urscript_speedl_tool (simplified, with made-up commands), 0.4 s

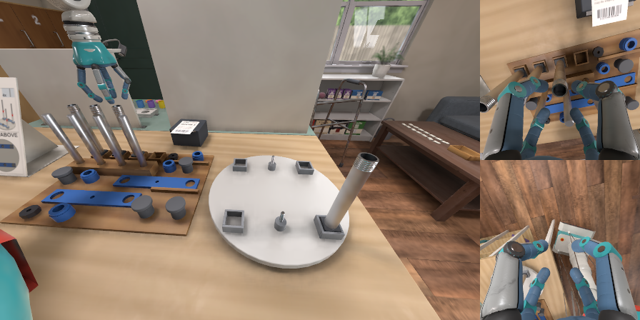R 458 -12 -110, 0 100 0, -88 0 -48, 46, tips 0 -30 123, 30 0 123, 0 30 123, -30 0 123. L -364 123 476, -1 100 0, 89 1 45, 46, tips 0 29 122, 30 0 123, 0 -30 123, -30 0 123. Base. Head 32 36. Camera 1129, 0 59 81, 100 0 0

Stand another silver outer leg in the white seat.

right: speedl(in_tool([0.000, 0.000, 0.000, 0.00, 0.00, 0.00]), a=5)
right: rq_move(161)
right: set_thumb([0.000, 0.000, 0.000])
right: set_index([0.000, 0.000, 0.000])
right: set_middle([0.000, 0.000, 0.000])
right: set_ring([0.000, 0.000, 0.000])
left: speedl(in_tool([0.001, 0.005, 0.108, 0.00, 0.00, 0.00]), a=5)
left: rq_move(162)
left: set_thumb([0.000, 0.000, 0.000])
left: set_index([0.000, 0.000, 0.000])
left: set_middle([0.000, 0.000, 0.000])
left: set_ring([0.000, 0.000, 0.000])
set_base([0.000, 0.000, 0.000])
set_head([0.00, 0.00])
